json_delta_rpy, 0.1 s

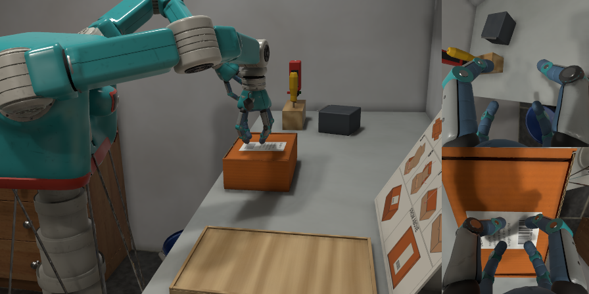R 500 60 108, 1 1 -100, -51 86 0, 40, tips 0 -27 123, 27 0 123, 0 27 123, -27 0 123. L 514 336 194, 72 26 -65, 35 -94 1, 80, tips 0 47 123, 46 0 123, 0 -46 123, -46 0 123. Base. Camera 388 -1105 447, 2 96 -30, 100 -3 -4

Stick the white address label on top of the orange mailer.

{"right": {"position": {"x": -0.7, "y": 0.1, "z": -5.4}}, "left": {"grip": 0.64}}
